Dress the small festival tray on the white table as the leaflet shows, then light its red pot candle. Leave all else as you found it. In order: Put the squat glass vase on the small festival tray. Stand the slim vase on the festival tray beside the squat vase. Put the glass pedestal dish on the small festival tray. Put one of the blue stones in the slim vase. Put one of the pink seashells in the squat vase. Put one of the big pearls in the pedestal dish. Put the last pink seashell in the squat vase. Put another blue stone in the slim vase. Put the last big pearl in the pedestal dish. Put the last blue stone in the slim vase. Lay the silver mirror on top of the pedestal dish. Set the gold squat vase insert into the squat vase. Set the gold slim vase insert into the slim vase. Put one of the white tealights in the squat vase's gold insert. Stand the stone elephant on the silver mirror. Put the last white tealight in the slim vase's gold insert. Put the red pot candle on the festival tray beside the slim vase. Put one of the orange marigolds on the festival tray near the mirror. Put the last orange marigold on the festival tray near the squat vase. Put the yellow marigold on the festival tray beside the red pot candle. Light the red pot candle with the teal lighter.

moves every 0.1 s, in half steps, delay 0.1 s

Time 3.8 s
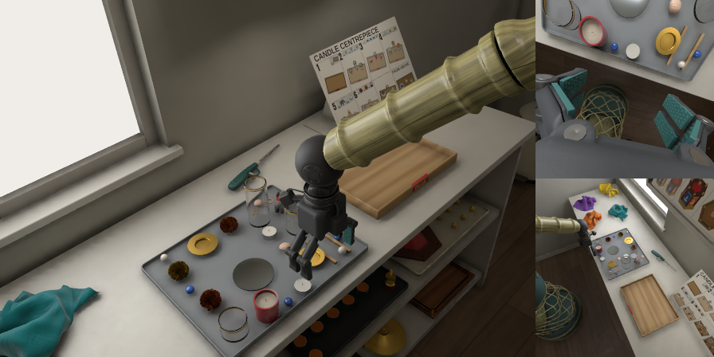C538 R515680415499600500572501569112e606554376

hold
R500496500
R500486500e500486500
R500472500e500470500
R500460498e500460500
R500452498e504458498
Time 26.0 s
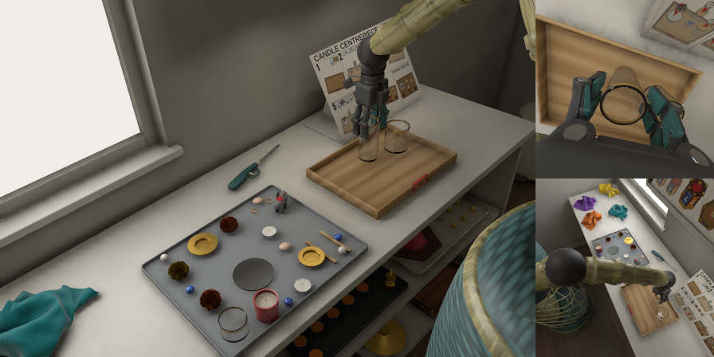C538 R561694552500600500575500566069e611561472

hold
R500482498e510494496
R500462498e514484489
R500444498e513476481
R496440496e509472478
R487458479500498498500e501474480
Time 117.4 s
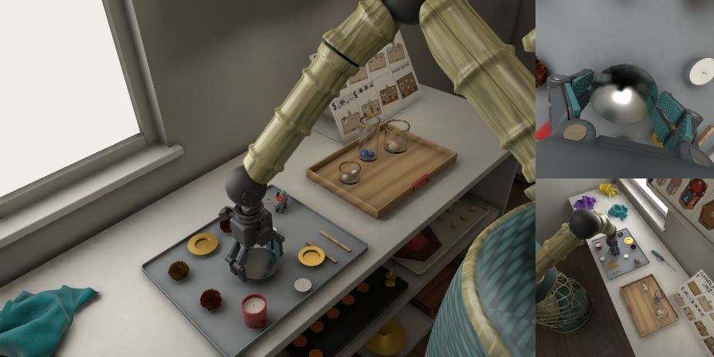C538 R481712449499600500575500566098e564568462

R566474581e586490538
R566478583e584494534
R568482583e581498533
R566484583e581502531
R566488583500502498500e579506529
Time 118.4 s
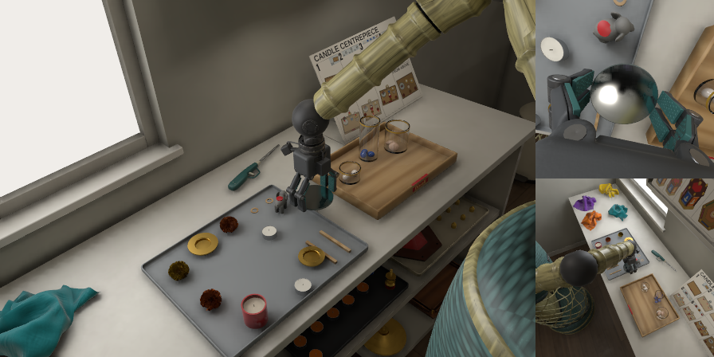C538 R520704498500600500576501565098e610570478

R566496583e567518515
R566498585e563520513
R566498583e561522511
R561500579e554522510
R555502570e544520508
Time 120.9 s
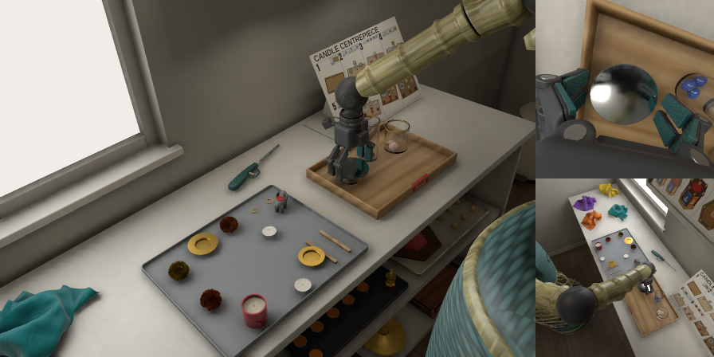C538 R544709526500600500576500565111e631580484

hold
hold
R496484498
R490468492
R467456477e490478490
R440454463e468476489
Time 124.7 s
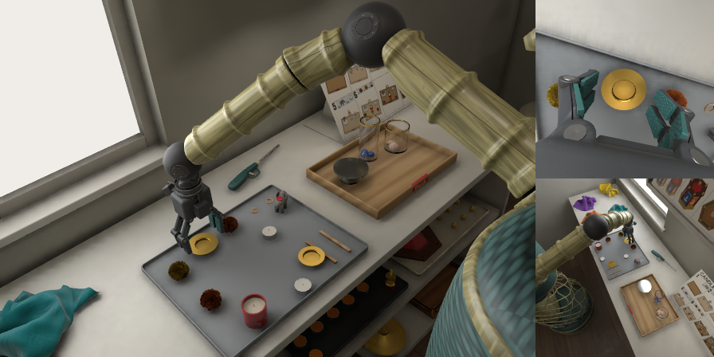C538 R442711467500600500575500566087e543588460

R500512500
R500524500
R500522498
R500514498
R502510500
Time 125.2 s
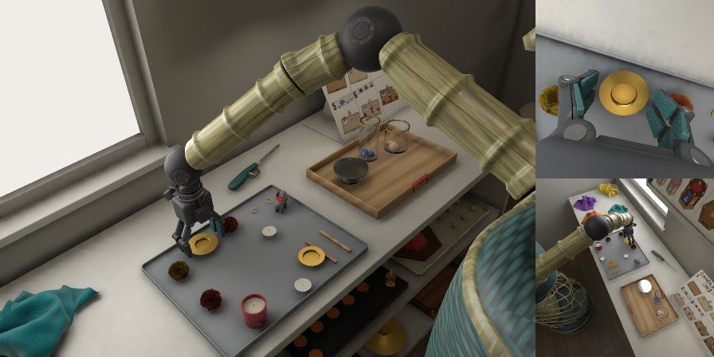C538 R442716466500600500575500566087e541590460

R502510500
R500508500
hold
hold
R500498498500500500484
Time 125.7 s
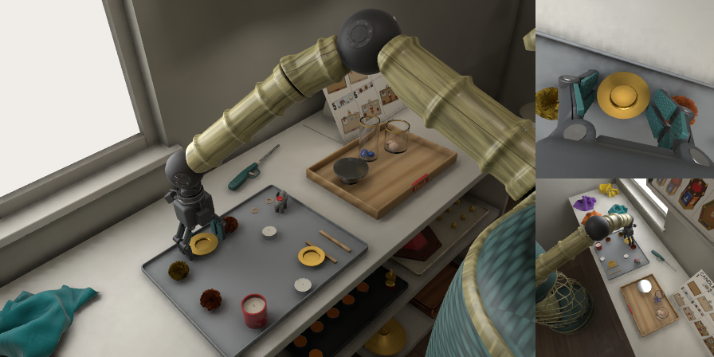C538 R443717467500600500575500566087e541591460

hold
R500500500
hold
hold
R500500500500500500495
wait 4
R500502498
hold
hold
R500484500
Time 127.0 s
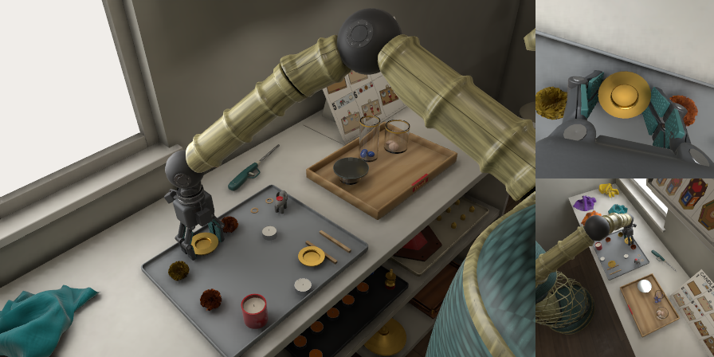C538 R443717467500600500575500566075e541591460

R500464500
R502446502e520472501
R512438505e530468507
R535440525500498502500
R560446541500494502500
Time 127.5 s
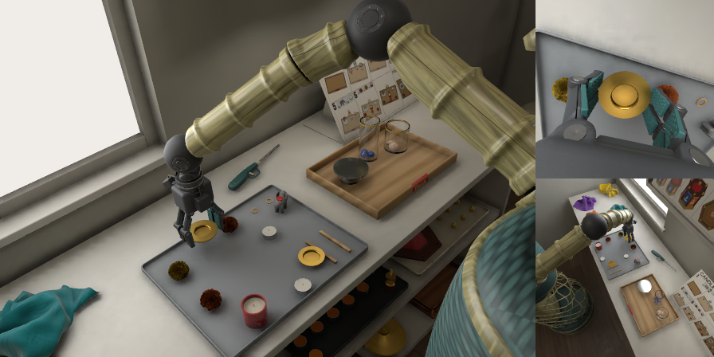C538 R446704469499600501575500567075e548582461

R576450553502494502500e579458531
R582454557502494500500e585462530
R584458556502494500500e587466528
R585460558502494500500e589468526
R587462560502494502500e591472524
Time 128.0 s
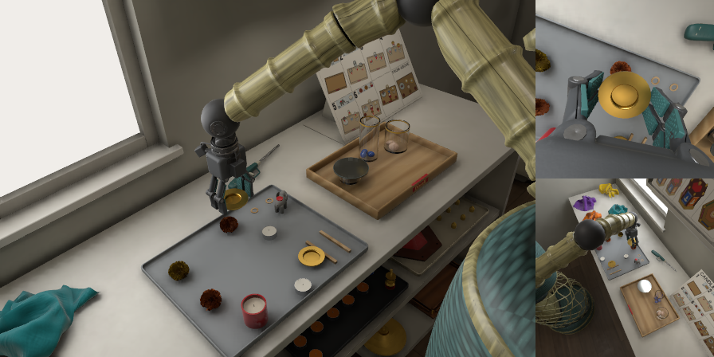C538 R471690486497600503570500571075e572572469

R587464558502492502500e593476522
R587466558502492500500e593482520
R587466560502494500500e593486518
R587468560502494500500e595490516
R589468560502494502500e595492514
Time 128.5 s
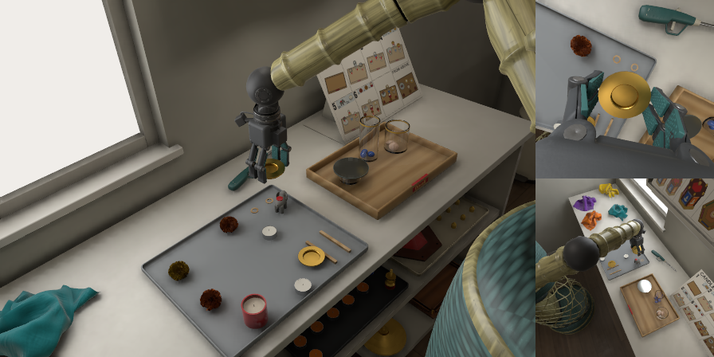C538 R493682501495600504565500576075e599567475

R589470560502494502500e595496512
R589472560502494502500e593500510
R589476560502494500500e590506508
R589476560502492500500e590510506
R589478560502492502500e590512502
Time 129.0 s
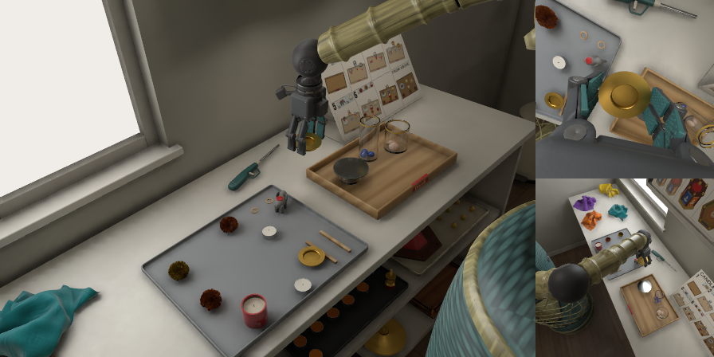C538 R518675517492600506560500580075e625568477

R589478560502494502500e588516500
R589480560502494502500e586520500
R589484562502494502500e582522499
R589488562502494502500e578526499
R591490562502494500500e576528497
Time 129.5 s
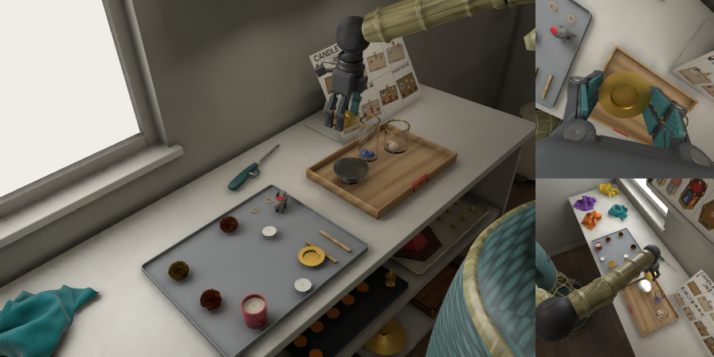C538 R543670534489599506555501584075e649574477

R591494562504494502500e572532497
R589500560504492502500e568536495
R589506560502492502500e562538495
R589516560502494502500e558540498
R585528560502494502500e552544500
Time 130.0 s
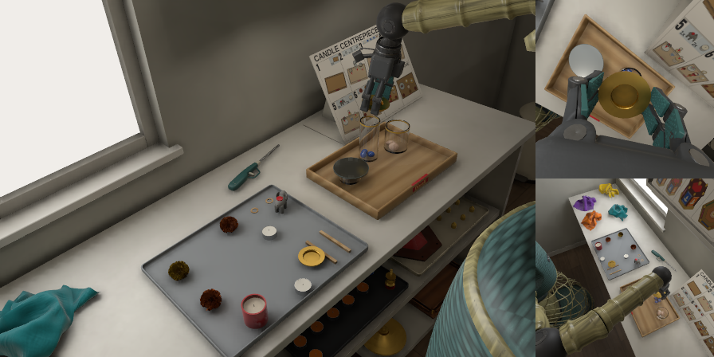C538 R568672552486599507549501587075e668585476

R578544555502494502500e542546502
R562562541502496500500e530544505
R541570528502498500500
R521558513
R506536504
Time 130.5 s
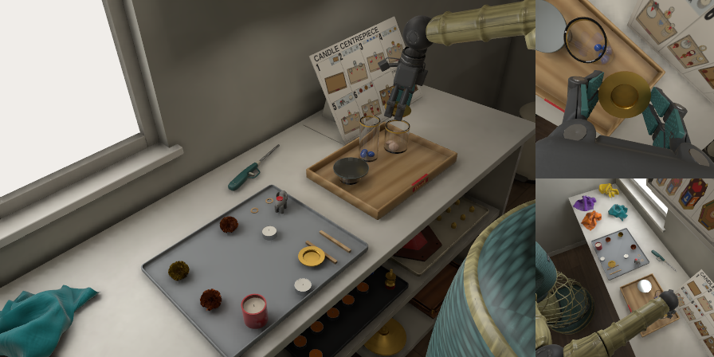C538 R583688562485599507546501589075e675595478

R500516498
hold
hold
hold
hold
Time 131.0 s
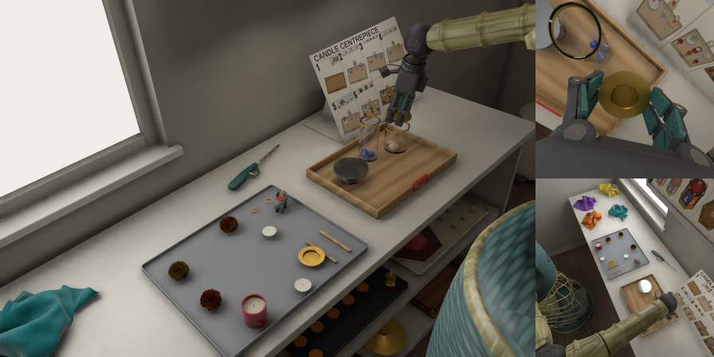C538 R583690562485598508546500589075e675596478

hold
R500510500
R498520500
R498524498
R498522498
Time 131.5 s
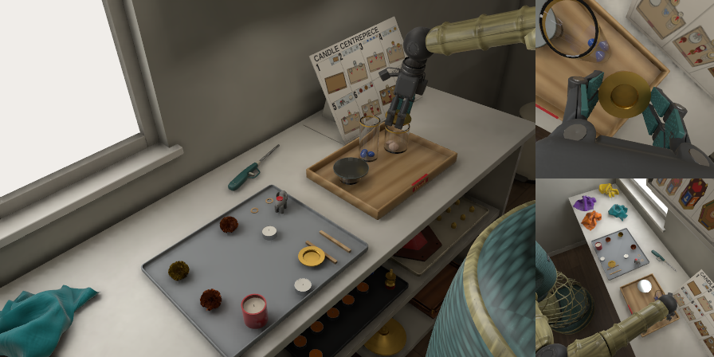C538 R583694562485599508546500589075e674597479

R500514498
R500508498
R502504498
R504504496500500498500
R502504496496500492500e486500507
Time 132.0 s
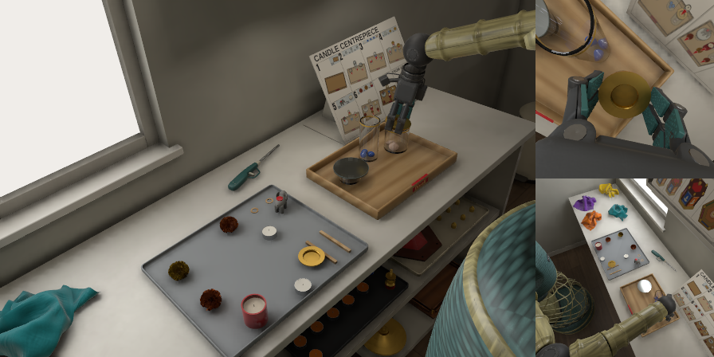C538 R584697562485599508546500589075e674597480

R500504498493500486500
R496506500491500482500
R494506500491500482500
R496504500493500486500
R498502500496498492500
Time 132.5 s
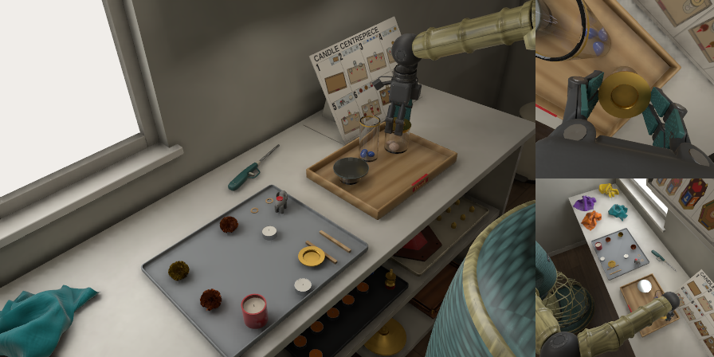C538 R583699562499600500546500589075e663595483

R500500498498500496500
hold
R498498498
hold
hold
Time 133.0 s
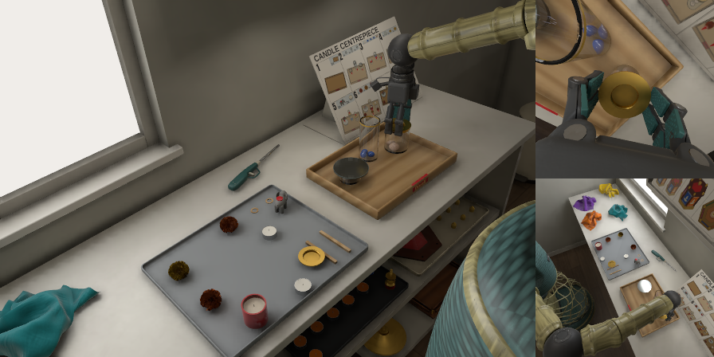C538 R583699562500600499546500589075e661594484

hold
hold
R498496498
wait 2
R500498498
hold
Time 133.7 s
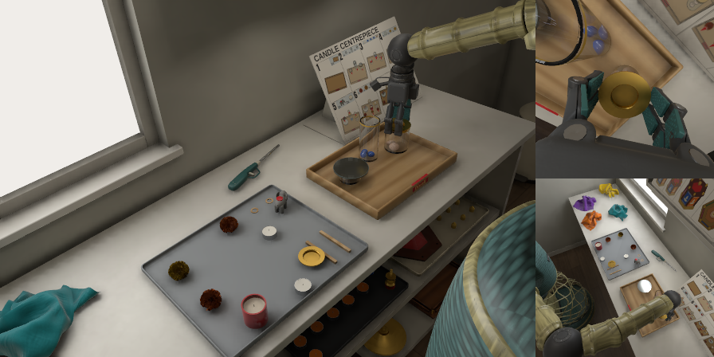C538 R583699562500600499546500589075e661594484

R500498498500500500514
R498498498500500500513
hold
hold
hold
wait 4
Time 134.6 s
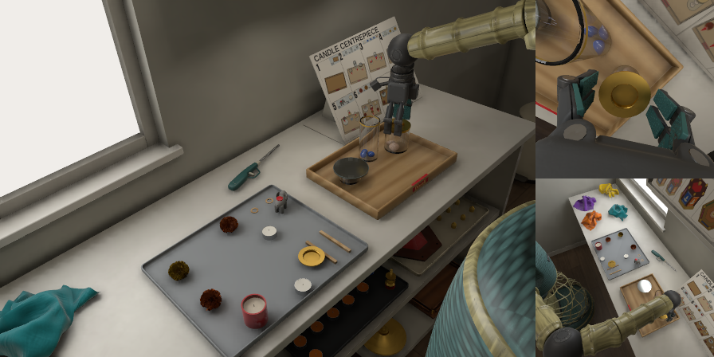C538 R583699562500600499546500589088e661594484

hold
R500482498
R498464490502498500500
R490452462500490498500
R483448433500482498500e527476479
R472458413500478498500e531480479
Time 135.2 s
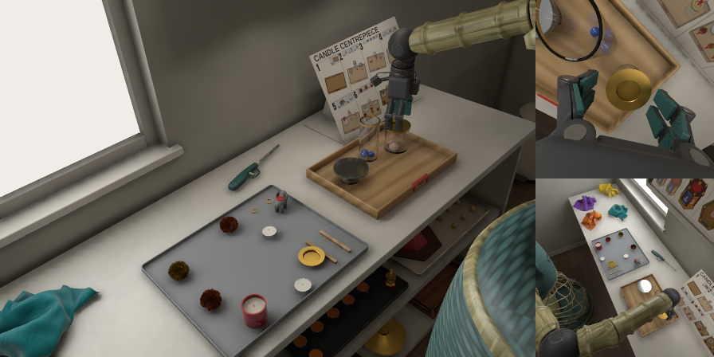C538 R581690554501600500539500592088e665589480

R468474403498476496500e521480481
R464488399498474496500e511480486
R462498398498472498495e506482490
R458502398498472498500e496482494
R456504400498474496500e486486499
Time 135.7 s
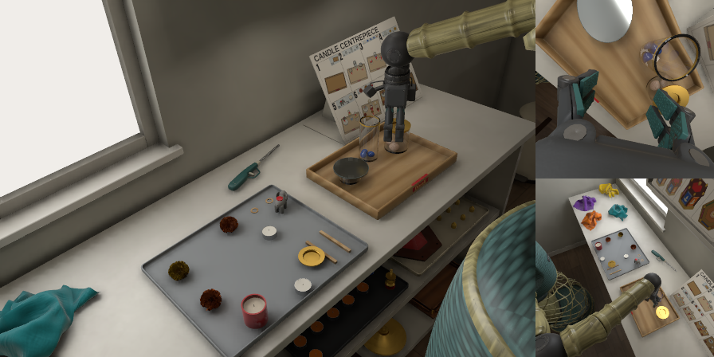C538 R572687530503600500518499598083e668584476

R452508402498474496500
R450510404498472498500
R448512406498472498500e460480506
R446514406498472498500e452482508
R442518408498472498500e442482508
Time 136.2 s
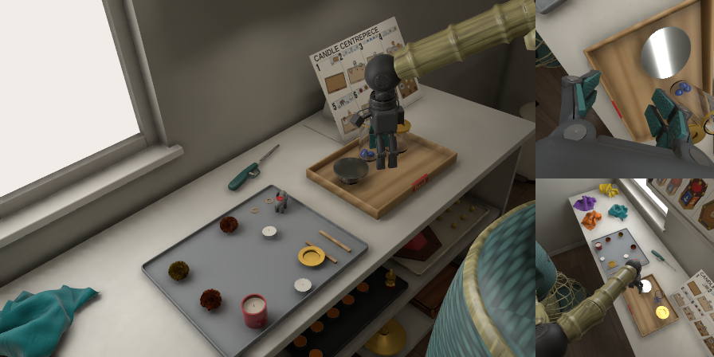C538 R559689504506600501492499600083e658578477

R440520410500474498500e432482511
R438520415500474498500e424482511
R434522415498472498500e416484510
R432524417498472498500e408488508
R431524421500474498500e404490506
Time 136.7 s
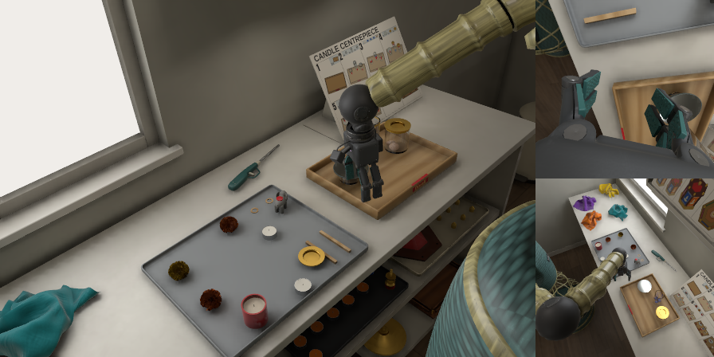C538 R542695481509600503467500594083e636573479

R429526423500474500500e400494506
R427528423500474500500e396498502
R425530427500474498500e392502499
R425534431500474498500e390508497
R429536437500478500500e396512494
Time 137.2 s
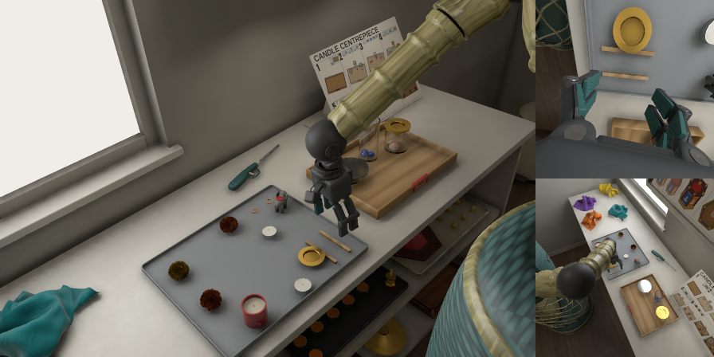C538 R522702461510599507445500583083e606572479

R438536445500480500500e408516494
R456532464500486500500
R473524481500492502500
R490512492
hold
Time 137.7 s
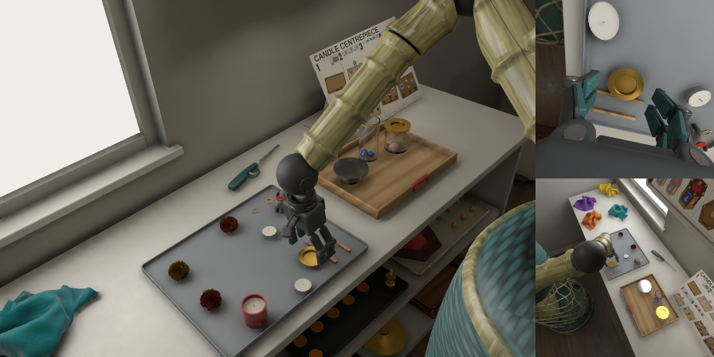C538 R510710450510599509434500575083e590575478

R500500500
hold
hold
hold
hold
R500500500
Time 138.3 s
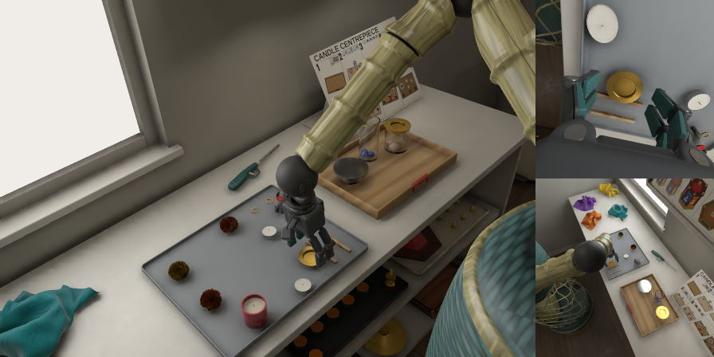C538 R510711450509599508434500575083e590575478

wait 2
R500514500
R500528498
R498528498
R498520498e492516506
R500510498e498512506
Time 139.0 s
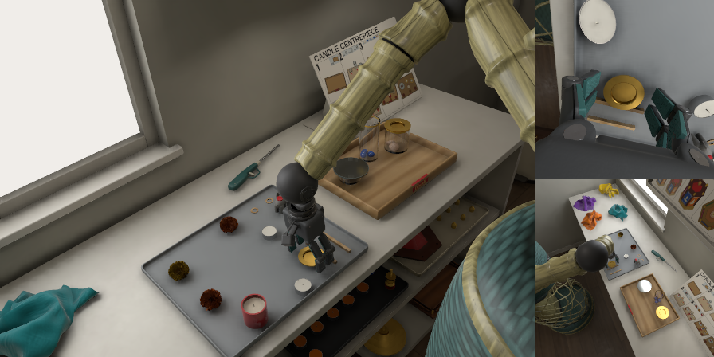C538 R510716450509599508434500575083e587578479

Re500504502
hold
R500498500500500500474
hold
R500500500
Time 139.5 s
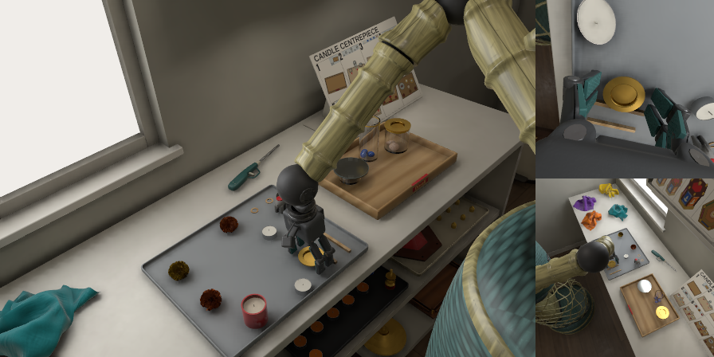C538 R510716450509599508434500575063e587579479

hold
hold
hold
R502486504500502500495
R507470514500504500500
R520458537498514502500
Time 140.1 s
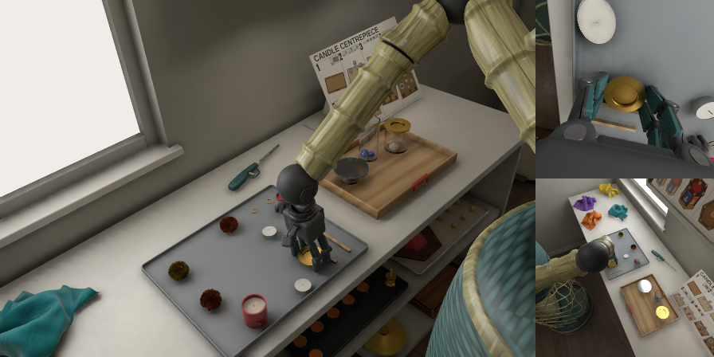C538 R510713452509599508435500576061e590577479

R533454565498526502500e585488512
R540454582498530502500e595494514
R542458586498532502500e593496510
R542460586498534504500e588496506
R544462588498534504500e584496502
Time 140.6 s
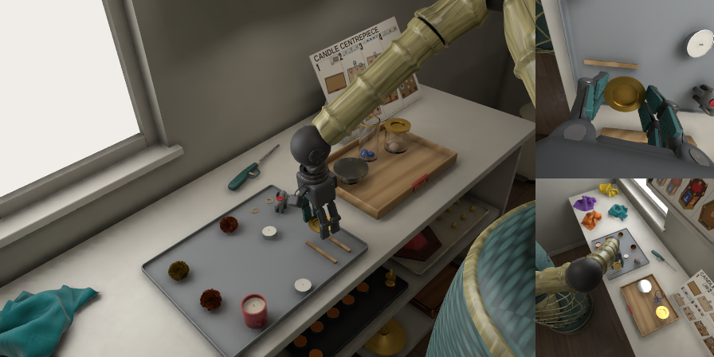C538 R520702471508600504456500590061e615575482

R544464590500534504500e578502501
R544466590500534502500e572506501
R542466590500534502500e566506499
R542466588500534504500e562506497
R544468590500532504500e558506496
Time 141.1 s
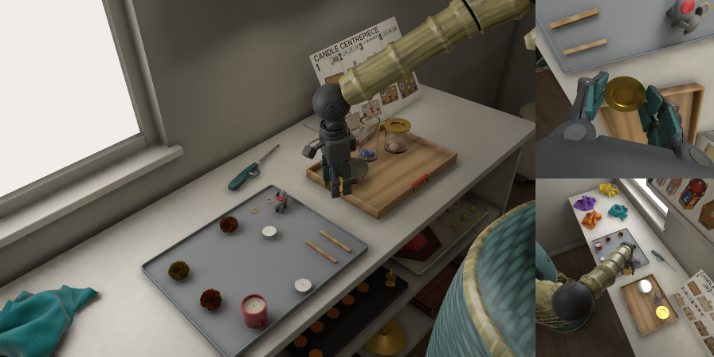C538 R534692498504600500490500600061e635576482

R544468590500534504500e552508496
R544468592502534504500e546508494
R542470590502534504500e540508494
R542470590502534504500e534508497
R544470590502534502500e528506497
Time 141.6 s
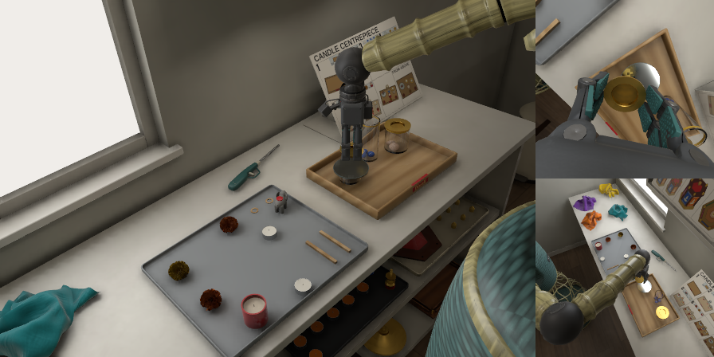C538 R546684523499600499523501597061e648579480

R544472592502534502500e522508499
R542474592504534504500e518508499
R542476586504532504500e514506499
R537480574504530502500e508504500
R524488555504522502500
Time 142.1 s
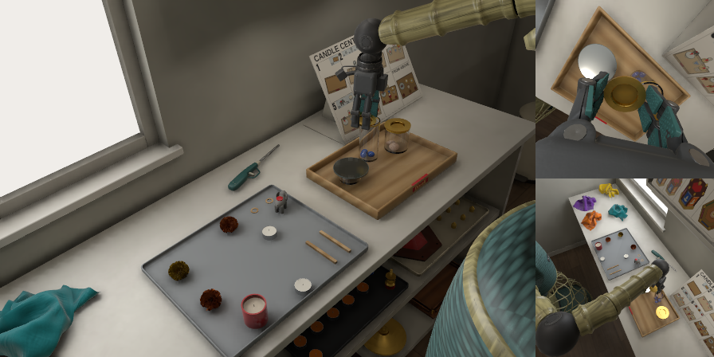C538 R557677546496600501549501587061e653581480

R513494533502512500500
R507498514502506500500
hold
hold
hold
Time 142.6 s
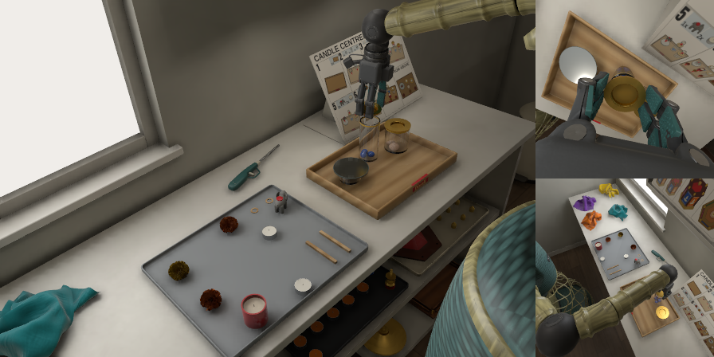C538 R560677552496600503557500582061e653582480

hold
hold
R498498498
hold
R498498498
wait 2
R500510498498500498500
R502520498
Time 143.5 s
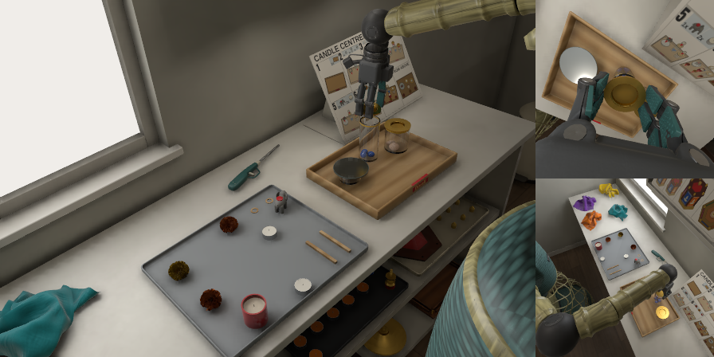C538 R560677552496600503557500582061e653582481

R502526498
R502522498
R500514498
R498508498
R500504496
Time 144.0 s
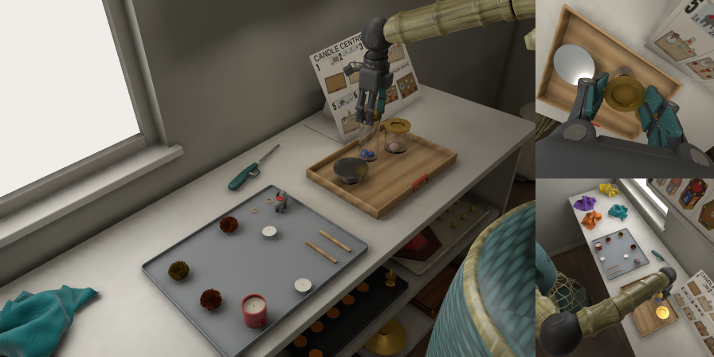C538 R561683552497600502557500582061e652583482

R504504496500500498500
R504504498496500494500
R500504498491500488500
R494506500489500482500e454504512
R494508500489498482500
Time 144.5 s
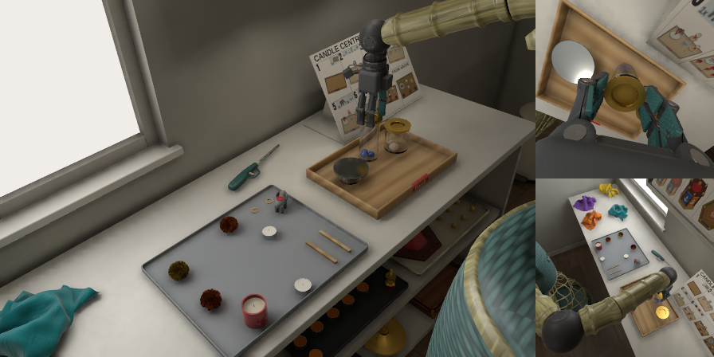C538 R561684552504600497557500582061e646584483

R496506500491500486500
R498504500496500492500
hold
hold
hold
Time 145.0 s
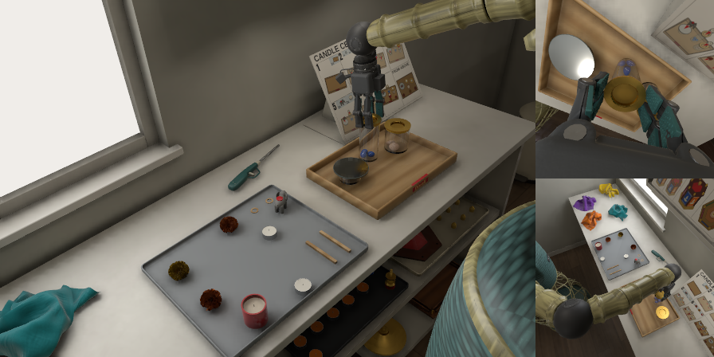C538 R560686552511599493556500583061e640584485

R500498500500500500515
R500498500500500500513
hold
hold
hold
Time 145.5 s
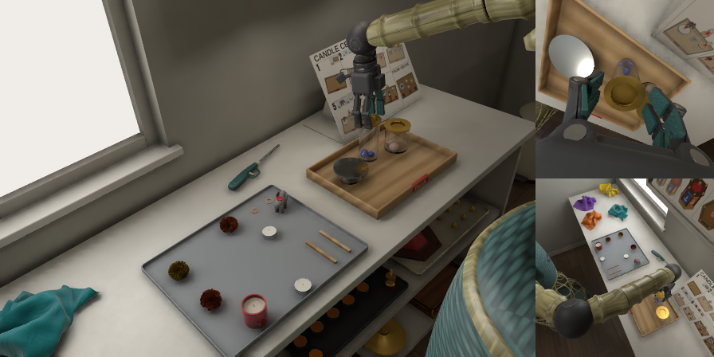C538 R560685552511599493556500583074e640584485

hold
R498484496
R492470490
R471468469500502500500
R450474446500504502500
R435484431502504502500e482474491
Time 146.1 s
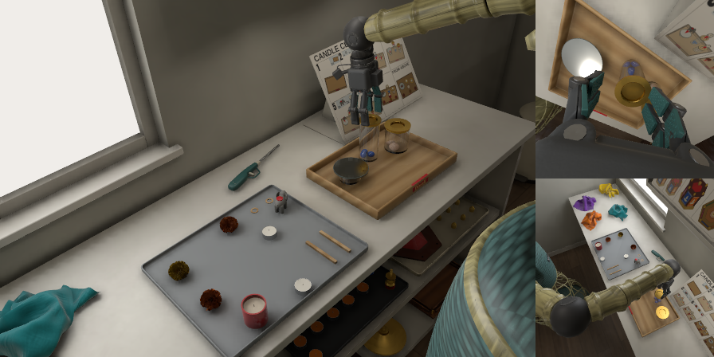C538 R552679544510599493558500581074e638579483

R431496423502502502483e476480493
R429508423502502504500e468482493
R427512423502504504500e462482494
R427514423502504504500e458484496
R427516423e454486496
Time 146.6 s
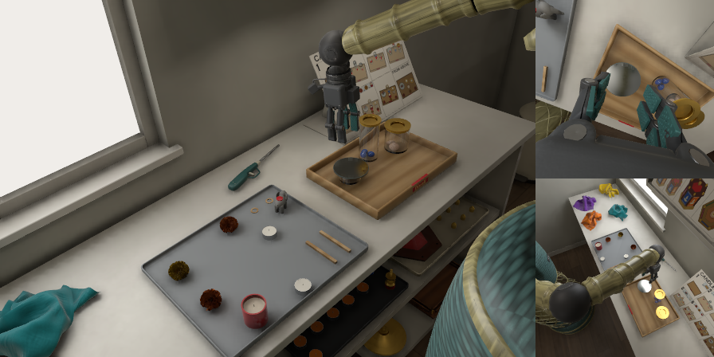C538 R535681525508600495560499580057e629574481

R429520423500502504500e450486494
R429522425500504504500e448488494
R431524425502504504500e444490494
R431526425502502504500e440492493
R429526425502502504500e438494491
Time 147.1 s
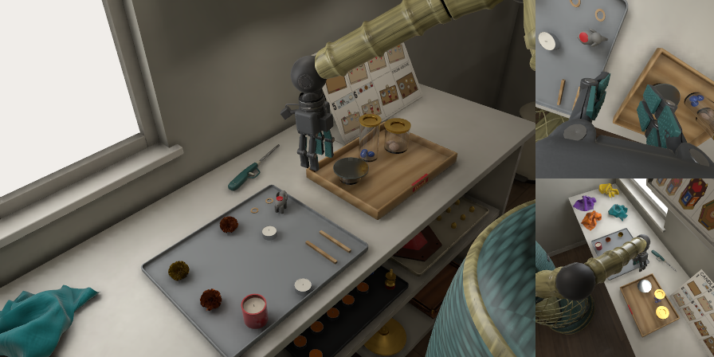C538 R513689503505600497562499578057e613570479

R431528427502504504500
R431532427500504504500
R431534427500502504500e427500487
R433538429502502504500e427506487
R437542431502502504500e425508485
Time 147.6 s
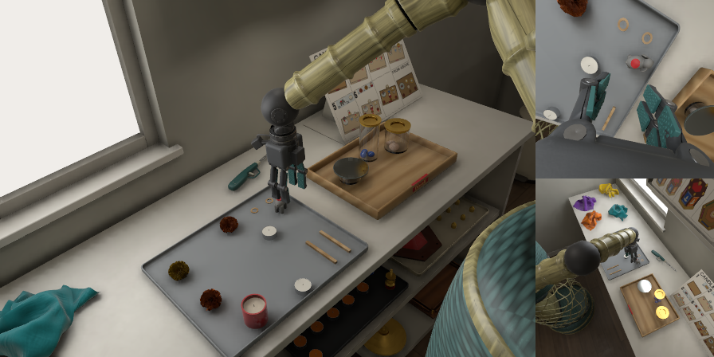C538 R494698483502600499565499576057e592570475

R441546438502502504500e427512485
R450548448502502504500
R469540467
R487528485
R498514496
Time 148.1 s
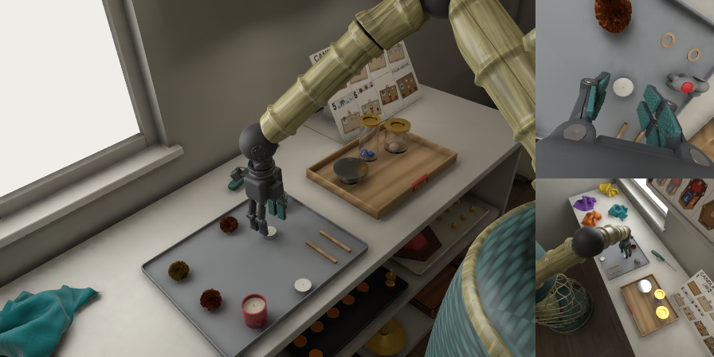C538 R485709473501600500565499576057e576573471

R500504500
hold
hold
hold
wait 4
R502514502
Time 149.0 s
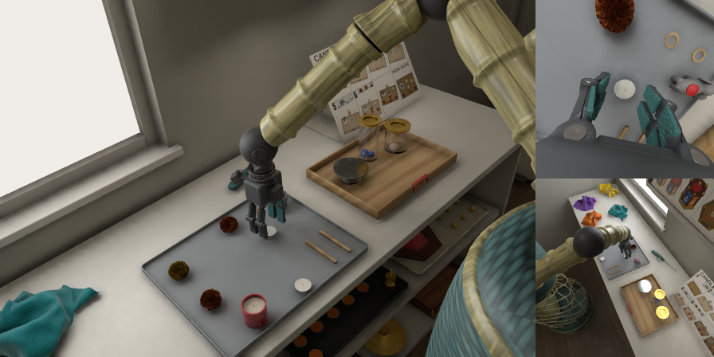C538 R485709473500600500565500576057e576573472

R500526502
R500528500
R500520500
Re500510506
hold
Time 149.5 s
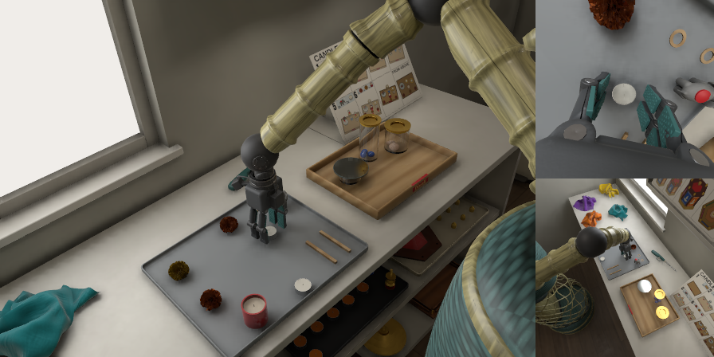C538 R485714473500600500565500576057e574576473

R500500500
R500500498500502500474
hold
hold
hold
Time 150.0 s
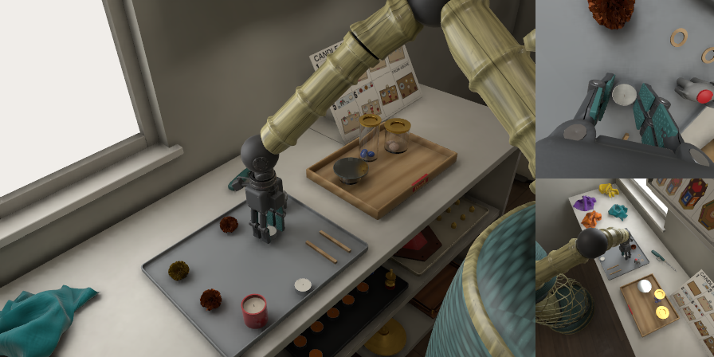C538 R485714473500600500566500575036e574576473

hold
R500500500500500500495
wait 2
R502482502
R506462506
R523440519500504502500
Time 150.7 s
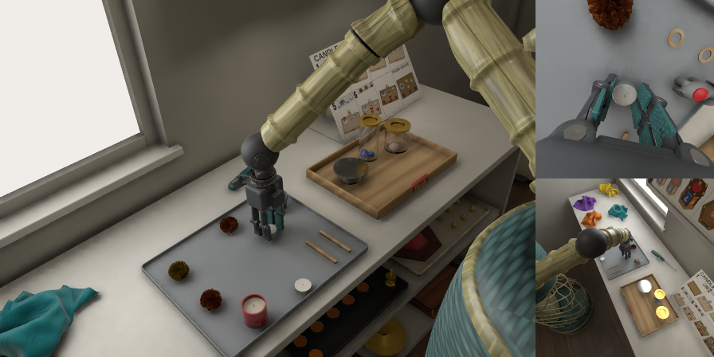C538 R485710474500600500566500575036e576574472

R542430536500508502500e570462503
R558430552502512502500e584464506
R567440561502514502500e586470504
R569448563502514502500e586474502
R573452565504514500500e584478500
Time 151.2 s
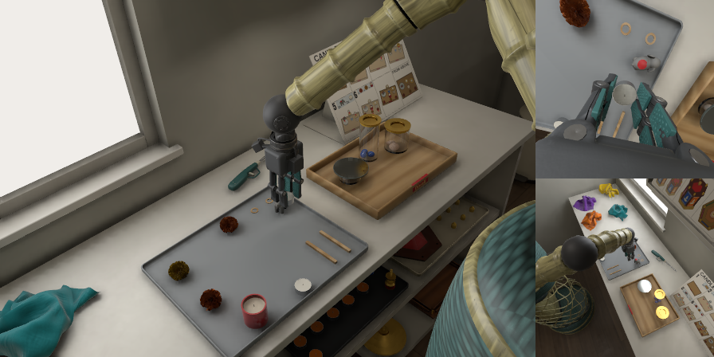C538 R501693488497600502574501567036e599565473

R575458567504514500500e582484501
R575462569502514502500e580488501
R575466571504516502500e578490499
R577468571504516500500e576494497
R579472569504516500500e574498495
